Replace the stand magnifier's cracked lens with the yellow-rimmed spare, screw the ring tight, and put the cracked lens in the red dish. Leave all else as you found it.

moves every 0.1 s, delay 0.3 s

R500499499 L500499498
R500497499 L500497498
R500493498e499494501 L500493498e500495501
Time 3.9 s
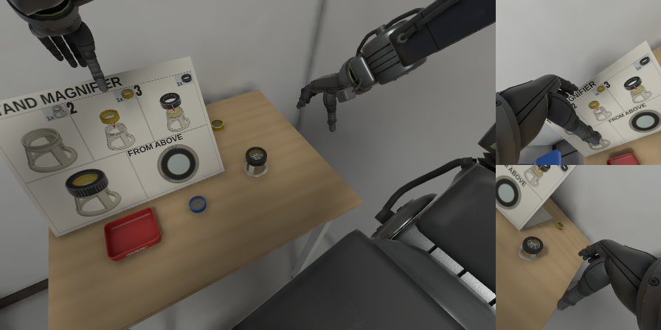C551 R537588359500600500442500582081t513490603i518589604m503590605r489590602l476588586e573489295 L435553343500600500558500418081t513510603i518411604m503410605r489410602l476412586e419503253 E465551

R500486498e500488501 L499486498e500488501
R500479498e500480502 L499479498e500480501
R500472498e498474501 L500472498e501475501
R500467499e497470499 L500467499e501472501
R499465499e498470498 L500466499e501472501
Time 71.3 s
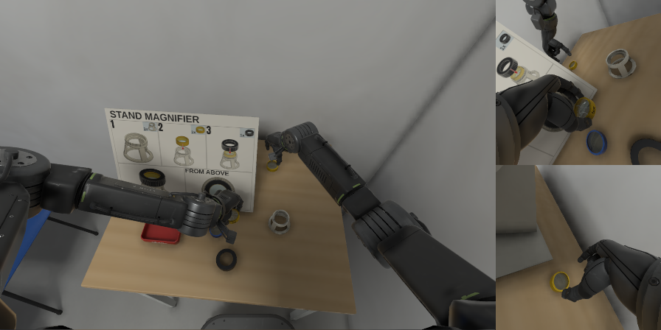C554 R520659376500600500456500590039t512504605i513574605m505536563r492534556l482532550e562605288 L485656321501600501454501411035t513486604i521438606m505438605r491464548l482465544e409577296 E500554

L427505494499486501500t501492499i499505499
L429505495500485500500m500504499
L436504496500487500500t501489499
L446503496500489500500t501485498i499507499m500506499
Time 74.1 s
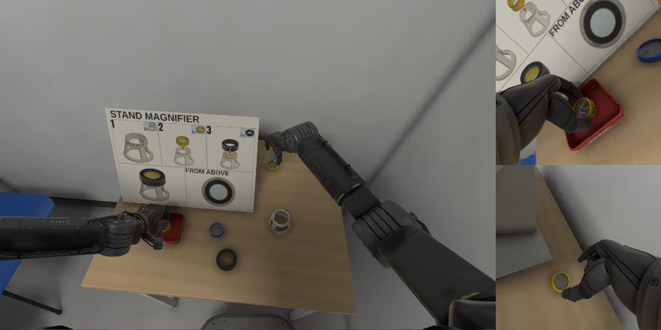C554 R520659376500600500456500590039t512504605i513574605m505536563r492534556l482532550e562605288 L437669318500600500485500401035t513486604i520438605m505438605r492464547l481465543e383573271 E500554

Lt500501500i500498500m500498500
Lt500502500i500498500m500497500
Lt500504500i500496500m500496500
Lt500503500
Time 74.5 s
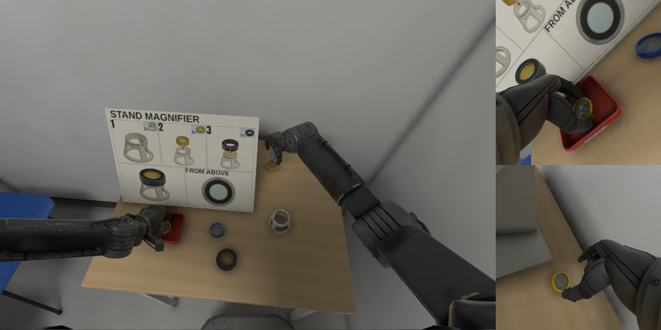C554 R520659376500600500456500590039t512504605i513574605m505536563r492534556l482532550e562605288 L437671318500600500485500401039t512489604i521437606m505437605r492464547l481465543e384575271 E500554

Lt500501500
hold
hold
Lm500498500
hold
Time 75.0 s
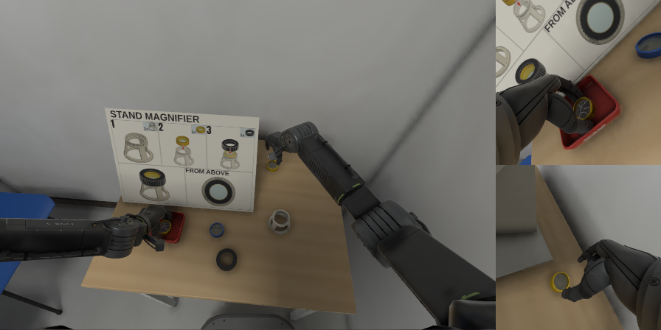C554 R520659376500600500456500590039t512504605i513574605m505536563r492534556l482532550e562605288 L437671318500600500485500401044t512490604i521433606m505434605r492464547l481465543e384575271 E500554

Lt501501499m500497499
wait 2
Lt500503500
R501502499 L501498499m500497501
R502511498 L501493499t500504500
R503520498 L501487499
R503528498 L500480499
R503530499t500503500i500496500 L503476497t500503500i500495499m500497500r500500501l500500501
R503527499t500509500i500491500 L511474494500503500500t500507501i499490500m500492500r500503503l501502503
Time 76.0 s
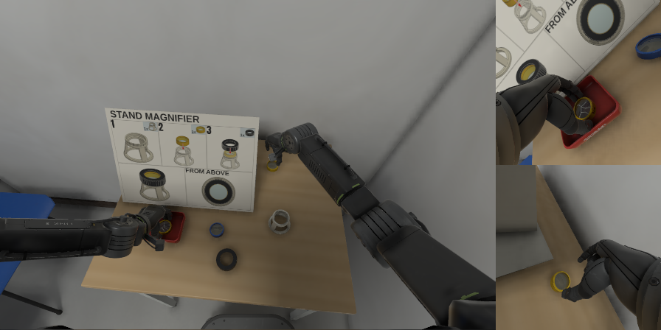C554 R520661376500600500456500590039t512504605i513574605m505536563r492534556l482532550e562605288 L437670318500600500485500401046t513491604i521433606m505432605r492464547l481465543e384575271 E500554

R502521499t500511500i500488500 L521474489500507500500t500510501i499488500m500489500r500502505l501502504e498490502
R501513498t500510500i500495500 L535478483501512500500r500501503l500501502e503495508
R501506498t500502500i500496500 L547483477501517500500t500503500r500500502l500500501e509501515
Rt501507499i501489498m500500499r500500499 L557490473500520500500r500500502l500500501
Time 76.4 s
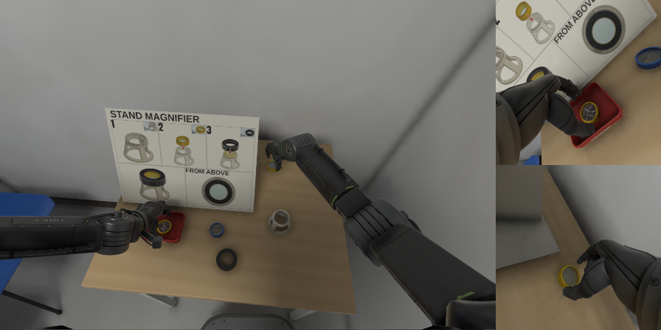C554 R521670376500600500456500590030t512509605i513568605m505536563r492534556l482532550e558605289 L438663317500600500484500401060t513497604i520425606m505425605r492466550l482467545e381571269 E500554

Rt502523494i503473492m500500498r500500498l500500498 L562496470500522500500i500499500
Rt504538486i506462483m500500497r500500497 L564500469500523500500r500500502l500500501
Rt504538485l501500498 L564501468500523500500r500500502l500500501e531519530
Rt504537486m500500497r500500498l501500498 L563502469500523499500l501500501e535519531
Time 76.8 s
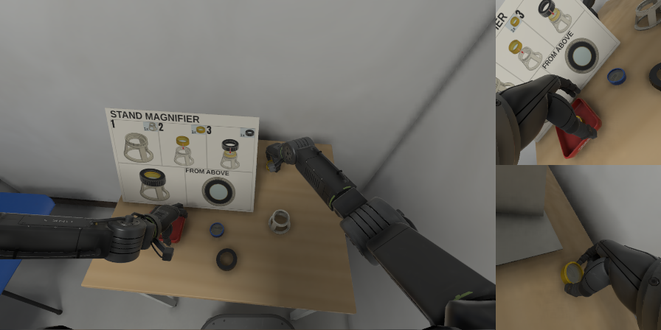C554 R521672376500600500456500590024t512513605i513563605m505536562r492534555l482532550e556605290 L453658311500600501467500406070t513502604i520419605m505419605r492467553l482467547e383571273 E500554

Rt503532489i506467487r500500498 L560502470499521499500l501500501e536517530
Rt502525493i505473492m500500497r500500498l500500498 L550501475500518499500l500500501e533515525
Rt501518496i504480495r500500498l500500498 L537500481500513500500l500500501e526511518
Rt500513498i501485497m500500497r500500498 L522500488500508500500l500500501
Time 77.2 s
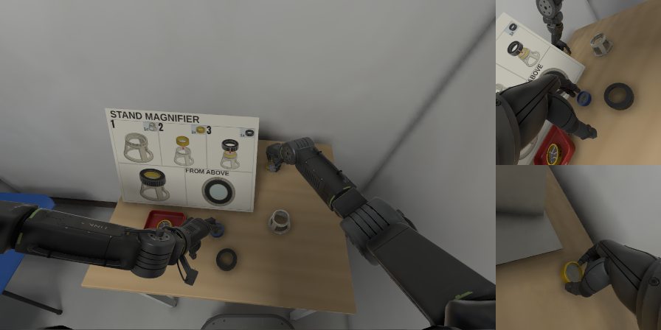C554 R521672376500600500456500590021t513515604i512562605m505536558r492533552l483532547e556605289 L473658301500600501444501417071t513502604i520419605m505419605r492467555l482467548e392577282 E500554

Rt501509499i498489498r500500498l500501498
Rt501507499i499491499m500501498r500501498
Rt502509499
Rt502514498i501486498l500501500
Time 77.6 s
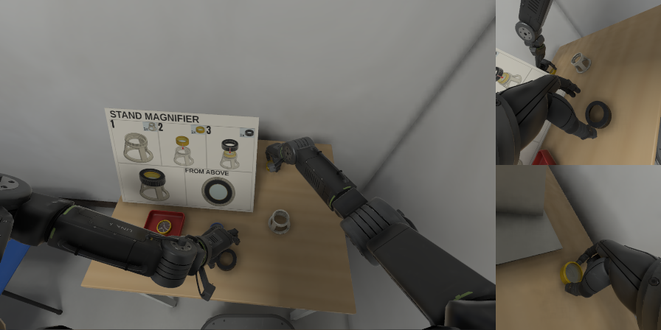C554 R520672376500600500456500590023t512514605i513562605m505536555r492533550l482533545e556605289 L484659295500600501433500426071t513502604i520419605m505419605r492467555l482467550e401581288 E500554

Rt502518497i502483496r500501499l500501500
Rt501517497i502484496l500501499
Rt501514498i502486497m500501499
Rt501512498i502488497r499501499 L500500500
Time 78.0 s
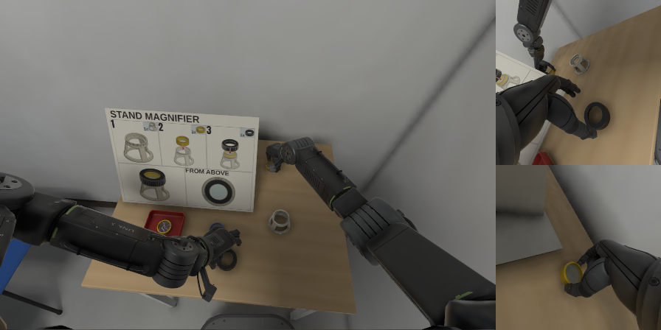C554 R521672376500600500456500590024t513513605i512562606m505537554r492534548l482534544e556605289 L485659295500600500433500426071t513502604i520419605m505419605r492467555l482467550e402582289 E500554

Ri502488498
Rt501514498
Rt501518497i502484496r500501500
Rt501519496i502482495
Rt501518497i502483496
hold
R500494498t501517497
R500485497
R501475489t501516497i502485496
R501468478
